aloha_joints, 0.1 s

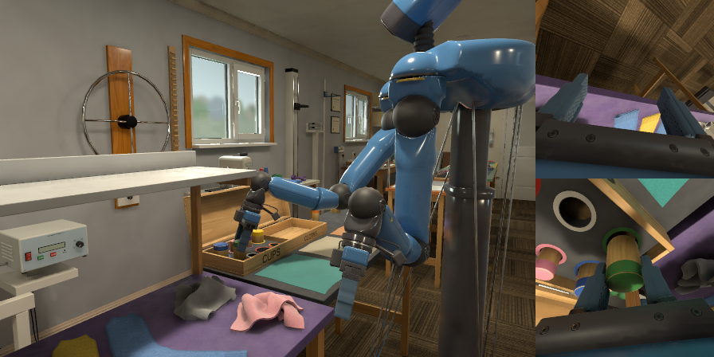R joints -34 36 73 -1 -89 3, 602 139 81, 29 18 -94, -52 85 0, 43. L joints 62 -6 134 0 -103 -62, 252 539 94, 20 37 -91, -4 93 37, 94. Torso joints 631. Base. Camera 236 1239 441, 23 -97 -12, -97 -23 -1
[1.084, -0.104, 2.338, 0.001, -1.798, -1.085, 1.00, -0.601, 0.626, 1.278, -0.012, -1.557, 0.048, 0.46, 0.631, 0.000, 0.000, 0.000]

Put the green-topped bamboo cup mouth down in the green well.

[1.084, -0.104, 2.338, 0.001, -1.798, -1.085, 1.00, -0.601, 0.625, 1.271, -0.012, -1.548, 0.048, 0.38, 0.631, 0.000, 0.000, 0.000]
